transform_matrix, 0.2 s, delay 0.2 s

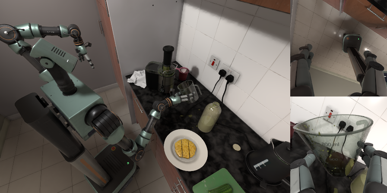R 629 -372 1074, 93 -37 3, -33 -80 50, 92, tips 0 -56 146, 12 54 147, -12 54 147. L 314 327 1197, 0 0 -100, 0 -100 0, 126, tips 0 75 145, 12 -74 147, -12 -74 147. Camera -54 -614 1770, 49 47 -73, 66 -75 -4
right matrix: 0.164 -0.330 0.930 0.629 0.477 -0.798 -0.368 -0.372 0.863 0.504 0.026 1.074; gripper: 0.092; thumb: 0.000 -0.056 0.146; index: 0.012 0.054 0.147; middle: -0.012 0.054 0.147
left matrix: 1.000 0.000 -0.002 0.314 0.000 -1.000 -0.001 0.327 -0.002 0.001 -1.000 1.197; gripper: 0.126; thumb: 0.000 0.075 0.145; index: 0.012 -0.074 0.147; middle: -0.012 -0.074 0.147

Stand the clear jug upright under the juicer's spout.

right matrix: 0.117 -0.100 0.988 0.683 0.320 -0.938 -0.133 -0.344 0.940 0.332 -0.078 1.037; gripper: 0.077; thumb: 0.000 -0.022 0.143; index: 0.012 0.027 0.146; middle: -0.012 0.027 0.146
left matrix: 1.000 0.000 -0.001 0.314 0.000 -1.000 -0.001 0.326 -0.001 0.001 -1.000 1.197
